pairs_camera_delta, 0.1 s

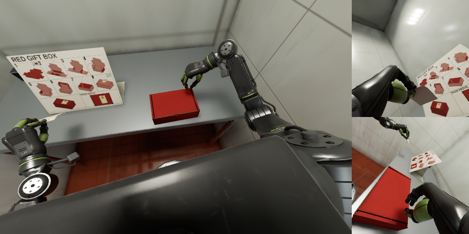R 69 -160 604, -15 48 87, -99 -6 -13, 10, tips 15 34 124, 24 59 125, 6 60 125, -10 40 66, -22 39 60. L -497 23 433, -45 -48 76, 22 76 61, 0, tips 15 -39 124, 23 -49 125, 7 -52 125, -10 -42 57, -22 -41 52. Base. Head -15 61. Camera 1396, 0 -48 -88

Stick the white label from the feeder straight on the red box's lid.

R: position x=-2 y=+1 z=+1 rotation rx=+0.1 ry=-0.3 rz=-0.7 thumb thumb_x=+0 thumb_y=+0 thumb_z=+0 index index_x=+0 index_y=+0 index_z=+0 middle middle_x=+0 middle_y=+0 middle_z=+0 little little_x=+0 little_y=+0 little_z=+0 | L: position x=+49 y=-14 z=+10 rotation rx=-0.1 ry=+0.9 rz=+1.8 thumb thumb_x=+1 thumb_y=-7 thumb_z=-3 index index_x=+0 index_y=+0 index_z=+0 middle middle_x=-1 middle_y=+3 middle_z=-1 ring ring_x=+0 ring_y=+1 ring_z=+0 little little_x=+0 little_y=+0 little_z=+0 | base forward=+0 left=+0 turn_left=+0.0 | head pan=+0.1 tilt=-0.1
